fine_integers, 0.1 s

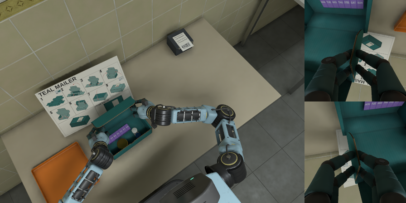R 548 -106 188, 72 19 -67, -7 98 20, 0, tips 18 -7 130, 19 6 132, -19 7 131, -19 -7 130. L 547 106 188, 72 -18 -67, 7 98 -19, 0, tips 18 7 130, 19 -6 132, -19 -7 131, -19 6 131. Base. Camera 111 98 1331, 33 -23 -92, -58 -81 -1
54828,-10643,18783,168,23195,2643,0,1839,-653,13023,1857,638,13169,-1857,685,13059,-1857,-652,13001,54677,10564,18816,-162,23208,-2636,0,1831,657,12998,1857,-633,13164,-1857,-741,13066,-1857,591,13056,0,0,0

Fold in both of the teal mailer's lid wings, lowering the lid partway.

52149,-10547,17228,-258,20779,2526,0,1845,1017,12204,1857,-2031,11558,-1857,-1692,11570,-1857,1634,11610,52105,10452,17266,274,20743,-2505,0,1847,-920,12172,1857,2015,11551,-1857,1718,11574,-1857,-1769,11662,7,8,3
